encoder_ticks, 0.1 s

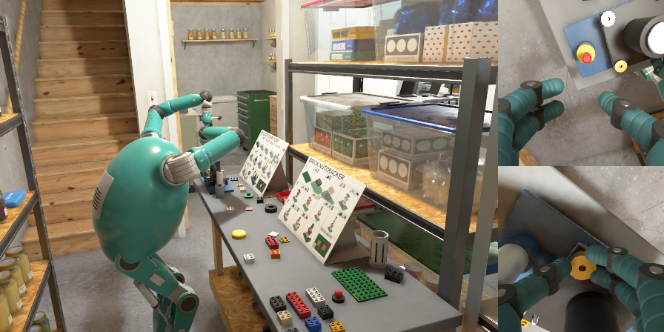R joints 131 11 -80 82 102 -85 -18, 361 189 74, 0 0 -100, -45 89 0, 13, tips 0 -17 144, 12 12 146, -12 15 146. L joints 140 96 -88 105 -65 105 -86, 440 347 242, -1 0 -100, -58 -81 0, 31, tips 0 25 145, 12 -23 147, -12 -23 147. Torso joints 383. Base. Camera -397 -1631 683, 47 84 -27, 87 -49 -3
3535,2169,1141,2986,3206,1082,1849,13,0,-17,144,12,12,146,-12,15,146,3644,3144,1042,3240,1307,3239,1072,31,0,25,145,12,-23,147,-12,-23,147,383,0,0,2048

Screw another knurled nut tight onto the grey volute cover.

3535,2169,1142,2985,3206,1081,1852,1,0,7,132,12,-3,139,-12,-5,137,3644,3144,1042,3240,1307,3239,1071,32,0,24,145,12,-24,147,-12,-24,147,383,0,0,2048
